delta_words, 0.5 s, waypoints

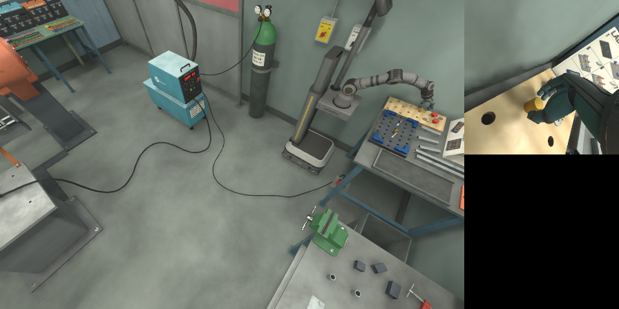R 1497 1091 1171, 0 100 0, 92 0 -40, 35, tips 12 16 105, 18 64 106, 4 63 106. Base. Camera 1325, -1 83 56, 100 2 0

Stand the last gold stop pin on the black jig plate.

R down 7 tipaway 0 close 30t500509500i500489500m500489500 B500500500
